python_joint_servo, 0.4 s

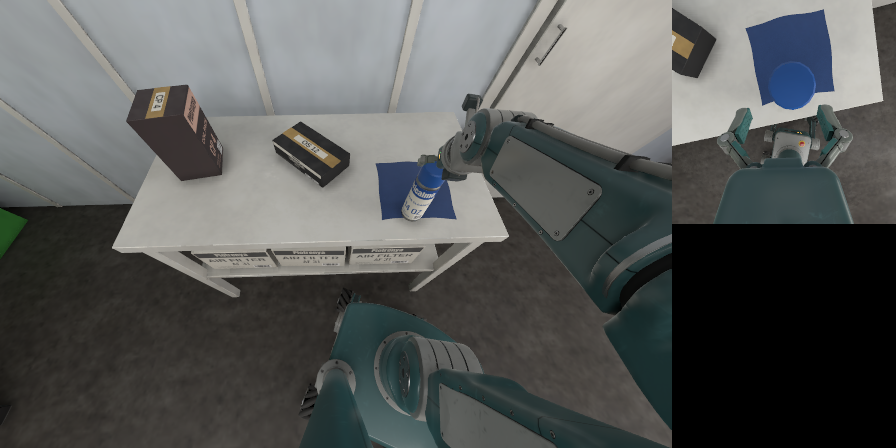R joints -12 -14 129 0 31 0, 415 87 249, 55 12 -83, 21 -98 0, 70. Base. Camera 2 178 625, 45 17 -88, 35 -94 0
arm.servo_j([-0.213, -0.245, 2.246, 0.003, 0.540, 0.004])
arm.gripper.move(0.070)
base.move(0.000, 0.000, 0.000)

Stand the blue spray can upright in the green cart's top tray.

arm.servo_j([-0.179, -0.140, 2.246, 0.050, 0.435, -0.066])
